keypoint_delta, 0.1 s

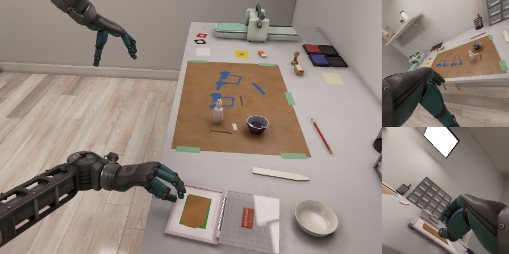R -25 541 457, 78 59 -22, 58 -80 -13, 17, tips 15 31 124, 23 62 126, 7 63 126, -10 40 66. L -222 389 852, 0 100 0, -86 0 -52, 96, tips 15 12 123, 21 -106 124, 4 -106 125, -13 -107 122. Base. Camera 1336, 1 60 80, 100 -2 0

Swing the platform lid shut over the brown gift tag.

R497499500503496500498503501t500500500i500500500m500500500r500500499 L500500500
